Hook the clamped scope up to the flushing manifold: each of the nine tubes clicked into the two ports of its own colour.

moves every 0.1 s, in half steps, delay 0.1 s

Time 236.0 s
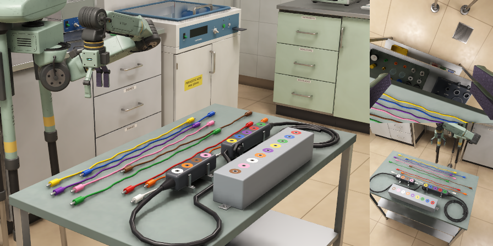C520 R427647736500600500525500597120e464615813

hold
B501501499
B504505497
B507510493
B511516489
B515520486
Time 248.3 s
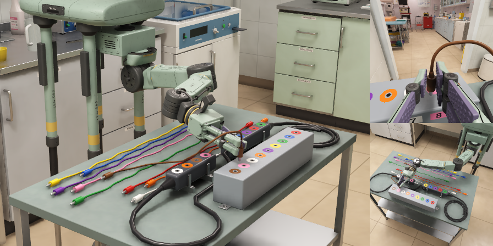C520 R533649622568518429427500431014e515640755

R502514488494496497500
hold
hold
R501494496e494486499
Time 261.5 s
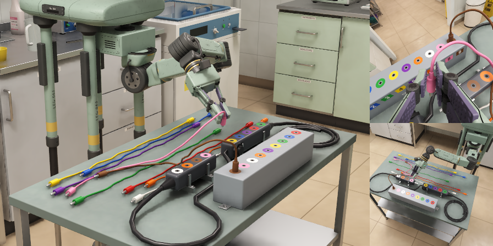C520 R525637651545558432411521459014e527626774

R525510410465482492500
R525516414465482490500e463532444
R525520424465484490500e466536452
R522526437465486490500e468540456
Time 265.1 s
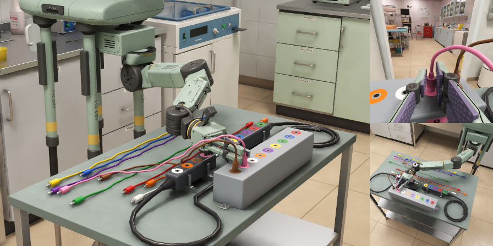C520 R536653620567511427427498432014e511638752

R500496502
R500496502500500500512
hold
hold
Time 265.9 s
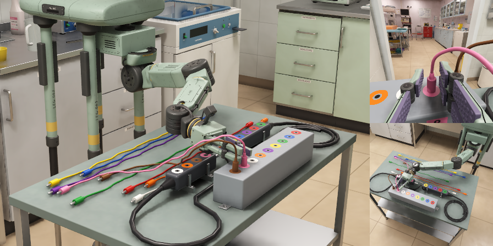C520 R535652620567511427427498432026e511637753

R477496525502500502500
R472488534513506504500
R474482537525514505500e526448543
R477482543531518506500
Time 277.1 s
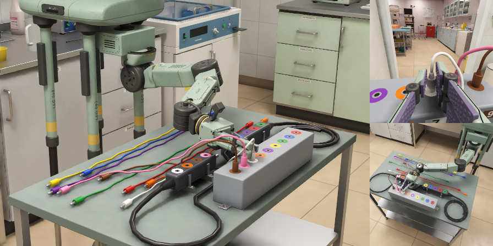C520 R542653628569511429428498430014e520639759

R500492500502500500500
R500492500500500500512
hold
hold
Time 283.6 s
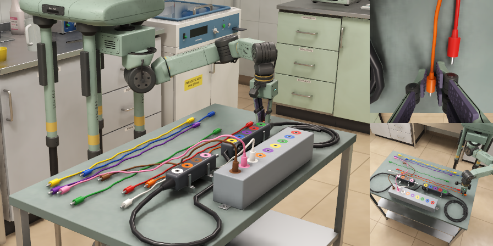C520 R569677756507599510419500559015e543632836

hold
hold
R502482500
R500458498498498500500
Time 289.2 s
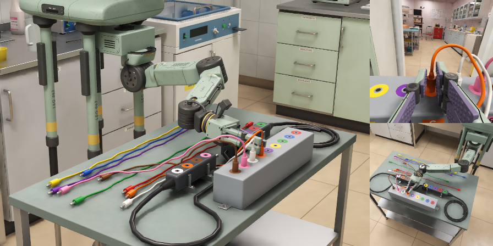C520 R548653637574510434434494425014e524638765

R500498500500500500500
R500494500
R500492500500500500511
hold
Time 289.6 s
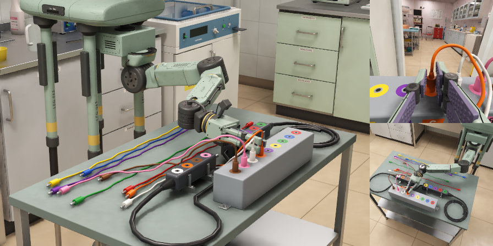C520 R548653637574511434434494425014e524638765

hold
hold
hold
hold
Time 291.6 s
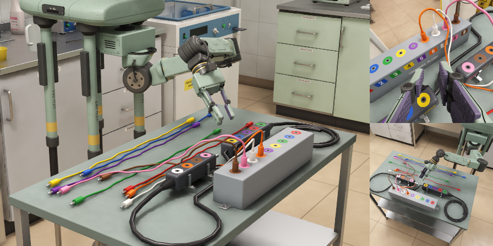C520 R527644673536564432407518468025e538626797

R480496579529524504500
R480498579531524504500
R480500581531524502500
R481502585531524502500
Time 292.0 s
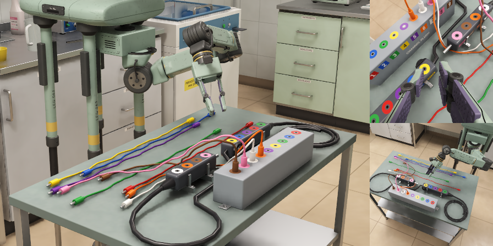C520 R523643689523578441403520488026e540624806

R481502587530524500500
R481504587532524500500
R479506589532524500500
R479508591532524500500
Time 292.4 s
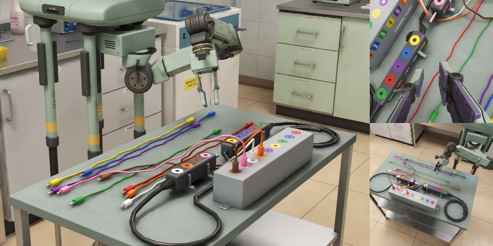C520 R519644708514589456403520510025e540622813

R479508591532522498500
R479510591532522498500
R479512589532522500500e496490529
R482516585532522500500e495490525
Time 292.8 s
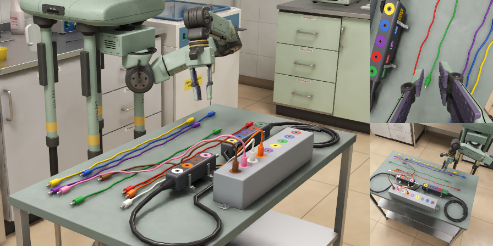C520 R514646727510596475406517531025e540621820

R483518575532522500500
R486520566532522502500
R490524550532520502500
R494526535532518502500
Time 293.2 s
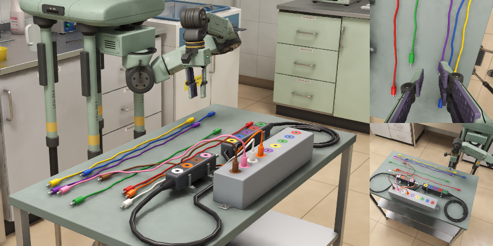C520 R511649743507600495413509548026e540620824

R496516517520512501500
hold
R500500500502500500500
hold
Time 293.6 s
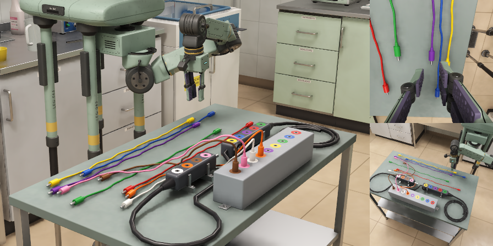C520 R510653748507599509418500557026e540620821

R498508498
R492544487500502500500
R489580475500504500500
R491588479500504500500
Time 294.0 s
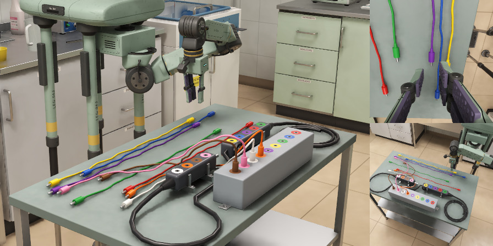C520 R509657747507599510418500557026e540621820

R497576492500502500500
R500556500
R500538500
R502522498
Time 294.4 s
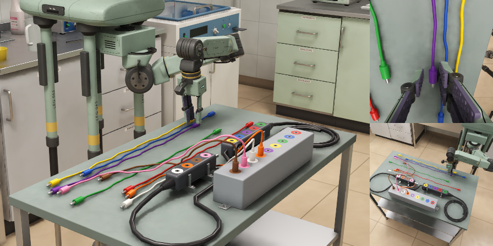C520 R508673745507599511419500559025e543628818

R504508499
R504500498
R504500498
R502504498
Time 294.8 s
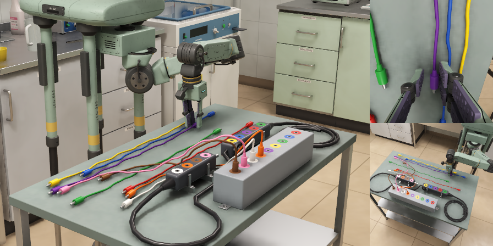C520 R509676744507599510419500559026e543629818

R502510500
R500510500
R500508500
hold
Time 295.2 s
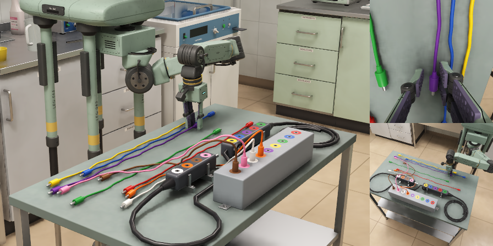C520 R509677744507599510419500559025e544630818

R500504500500500500475
hold
hold
hold
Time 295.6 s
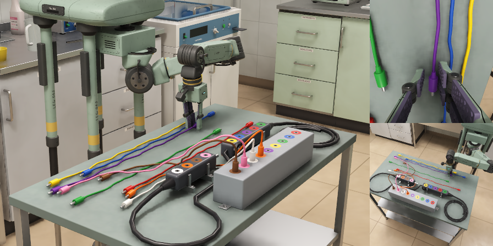C520 R509677744507599510419500559020e544630818

hold
hold
hold
hold
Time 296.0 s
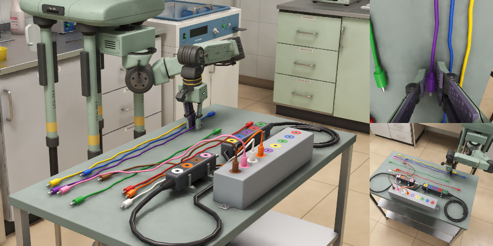C520 R509677744507599510419500559015e544630818

hold
hold
R500482500
R502460498498498500500
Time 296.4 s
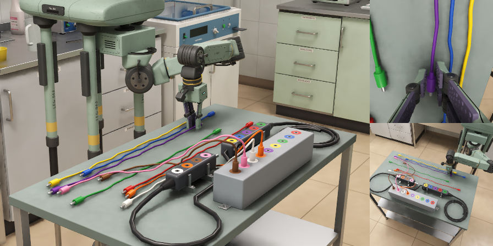C520 R509677744507599510419500559014e544630818

R503440490490488499500
R503430479481478496500
R505430463475472497500
R508438449473472497500
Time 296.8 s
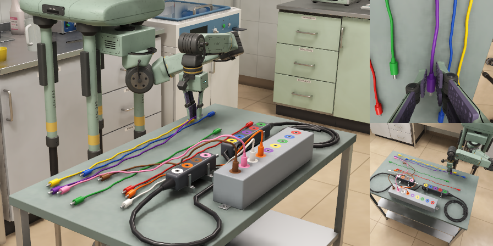C520 R509666742507600504414505552014e542625820

R510446434473472495500
R513452430473472495500
R517456425473472495500
R518460421473472495500e492488467
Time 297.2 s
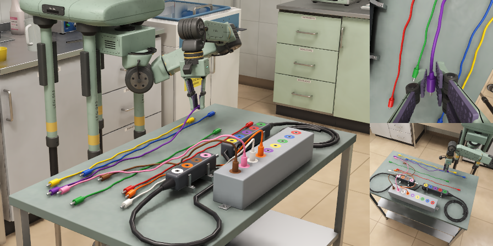C520 R511654729511598487406515531014e539618817

R520464419473472495500e500510454
R524470416471472494500e500512454
R526474418471472494500e497510458
R528474420471472494500e498518454
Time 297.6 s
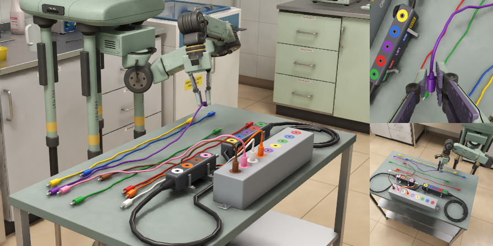C520 R516646712518594471403521507014e538618808

R530478422473474493500e496516456
R532482421473474493500e493508461
R534484421471474492500e496520456
R537486425470474490500e496526456
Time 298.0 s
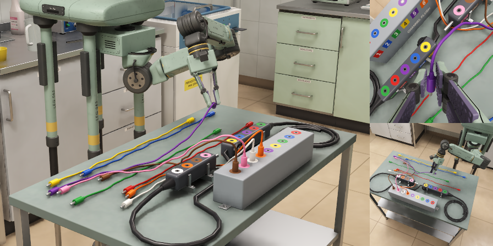C520 R522641695529586458404524483014e536620798

R539492425470474490500
R541492426470476490500
R541492428468476490500
R544496432468476490500
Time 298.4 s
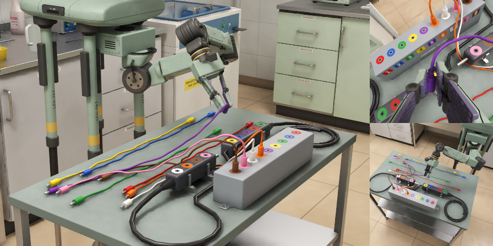C520 R530638679543574448411524461014e534623790

R544500434470478490500
R546502434468480488500
R545506440468482486500
R543508444468482486500
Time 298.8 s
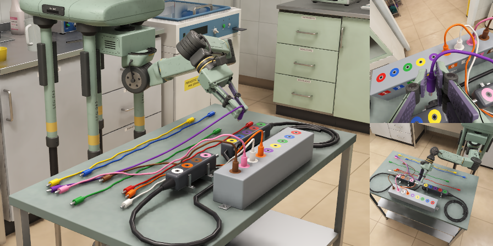C520 R539637664557558442421519441014e532626782

R542512446468482486500
R540516451466484486500e492524469
R537522459466486486500
R532524466466486486500
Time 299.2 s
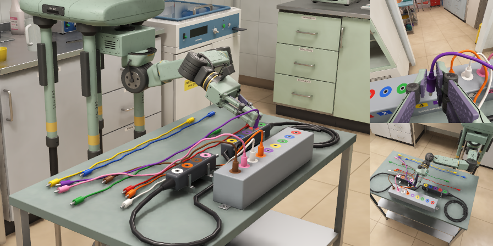C520 R548639653570538439431511428014e530631776

R527530472466488486500e497536480
R520530479468490486500e494520481
R511518489479494491500e492502487
R503506496e495496495
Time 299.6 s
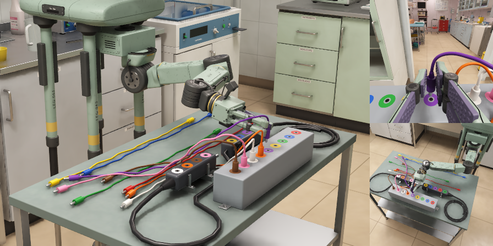C520 R554645646578515439438498421014e529637771

hold
hold
hold
hold
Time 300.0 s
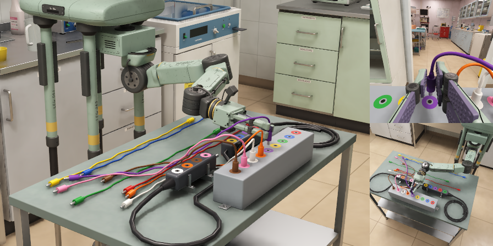C520 R555645646578512439439496421014e528636771

hold
hold
R500512502500500502500
R500522502e500496502
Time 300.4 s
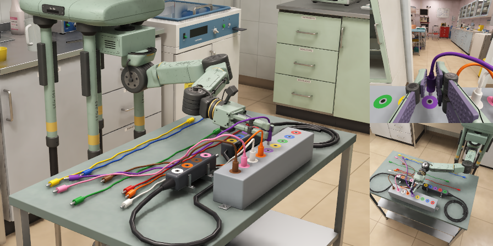C520 R554645646578512439439496421014e528636771

R500522502500500502500e498490502
R500518500e498492502
R500522500
R502528500502500502500
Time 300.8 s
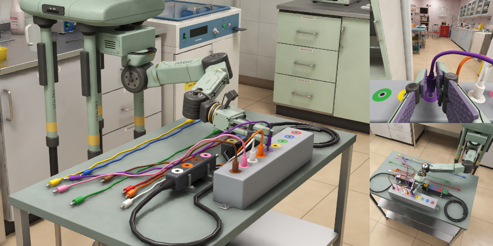C520 R555649646578513439439496421014e528635771

R502536500504500503500
R502544498505500507500
R502548498507500507500
R504556498509500509500
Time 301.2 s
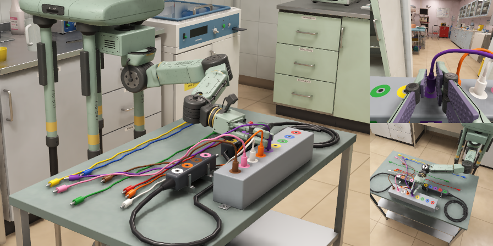C520 R555652646578512439439495421014e529637771

R504556498
hold
hold
R502522500505500505500e500496502
R500498502502500502500e499484504
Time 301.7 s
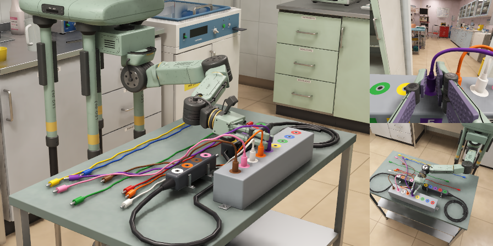C520 R555653646578512439439495421014e529638770

R500494502
R500494502500500502511
hold
hold
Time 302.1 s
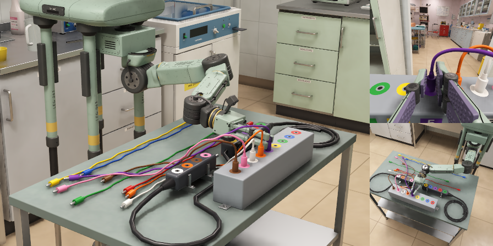C520 R555653646578513439439495421015e529636771

hold
hold
hold
R485498510
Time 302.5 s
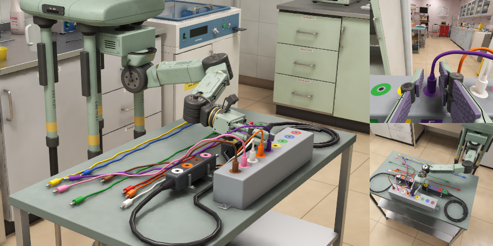C520 R555652646578513439439495421026e529636771

R471494524502500500500
R457484540512508502500
R450476553523516505500
R449474563529522506500e519440570
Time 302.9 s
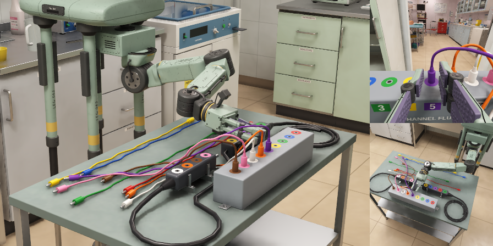C520 R548650653575518436436499424026e530633775

R450478569529522506500e522456576
R453482578529522506500e530486581
R458486584529522506500e534510576
R463486591531524506500e530508581
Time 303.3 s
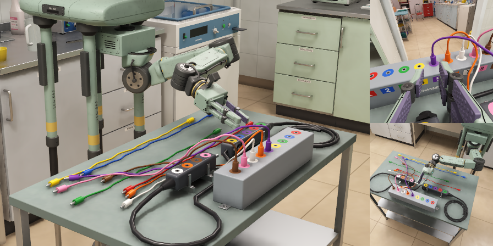C520 R537646668563534431424511436026e536625791

R465488593531524504500e526514575
R466490595529524504500e520510576
R468494595529524504500e514502579
R470496597529524504500
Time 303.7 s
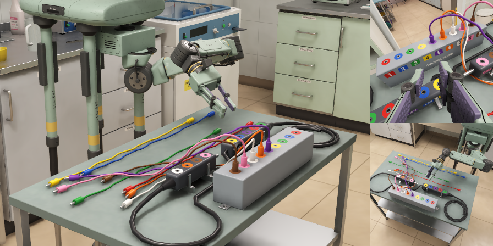C520 R530643689549551430414520454026e542627808

R468498597531522504500
R468500597531522504500
R470502595531524504500
R472504594531524504500
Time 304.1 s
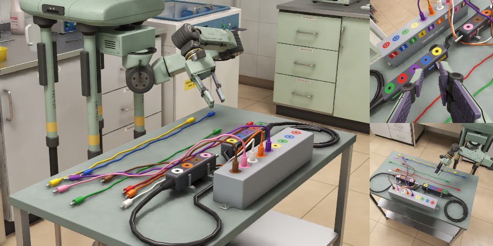C520 R523643709537566435407526474026e542626823

R471506588531524504500
R471506586531524504500
R470508584532522502500
R472508580532522502500
